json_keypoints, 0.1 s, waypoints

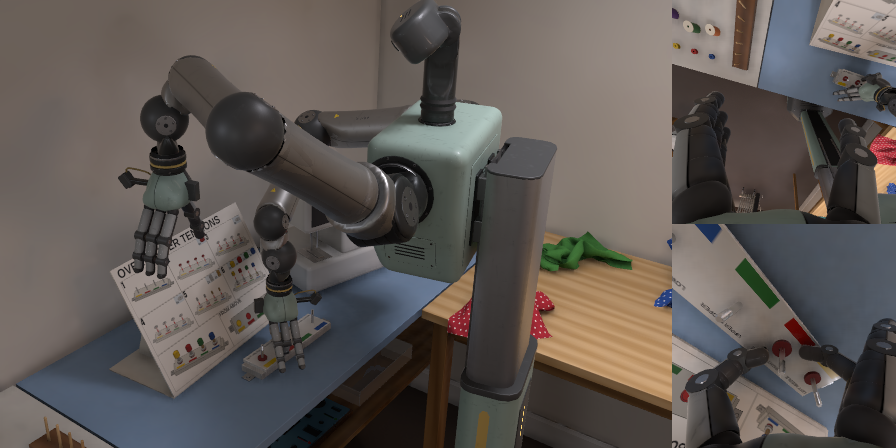R 384 10 26, 1 1 -100, -68 73 0, 31, tips 0 -25 129, 23 99 133, 0 23 130, -23 102 129. L 410 341 427, 0 0 -100, 0 -100 0, 126, tips 0 76 145, 23 -74 147, 0 -74 147, -23 -74 147. Base. Camera -312 1330 1047, 35 -83 -43, -92 -40 2
{"right": {"points": [382.7, 8.6, 146.0, 400.9, -8.8, 25.9, 366.1, 28.2, 26.0], "thumb": [0.0, -25.1, 128.8], "index": [23.0, 98.8, 132.6], "middle": [0.0, 23.3, 130.5], "ring": [-23.0, 102.3, 129.4]}, "left": {"points": [409.8, 340.8, 547.5, 409.6, 267.7, 427.5, 409.5, 413.8, 427.4], "thumb": [0.0, 75.7, 144.9], "index": [23.0, -74.0, 146.6], "middle": [0.0, -74.0, 146.6], "ring": [-23.0, -74.0, 146.6]}, "base": [0.0, 0.0, 0.000]}

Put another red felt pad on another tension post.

{"right": {"points": [382.6, 8.6, 147.2, 400.7, -8.8, 27.2, 366.2, 28.0, 27.3], "thumb": [0.0, -25.4, 129.0], "index": [23.0, 101.1, 130.2], "middle": [0.0, 22.9, 130.4], "ring": [-23.0, 101.8, 129.7]}, "left": {"points": [409.9, 340.4, 547.5, 409.8, 267.4, 427.5, 409.7, 413.5, 427.5]}, "base": [0.0, 0.3, 0.000]}
